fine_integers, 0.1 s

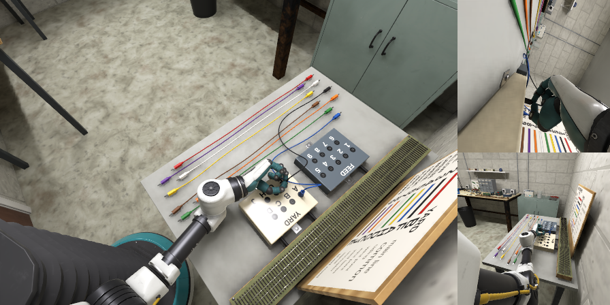R 566 -487 69, 20 -95 -26, 98 17 14, 0, tips 15 39 107, 19 54 109, 7 45 63, -10 43 56, -22 42 51. Base. Camera 292 -471 694, 40 25 -88, 45 -89 -5
56604,-48694,6854,13107,14003,-8423,0,1483,3941,10701,1914,5354,10900,657,4497,6308,-973,4305,5607,-2196,4162,5098,0,0,0

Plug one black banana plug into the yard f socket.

56335,-48637,6003,13124,14152,-8474,0,1921,5243,9897,2139,3997,9997,657,4504,6385,-981,4320,5596,-2132,4175,5176,-2,0,0
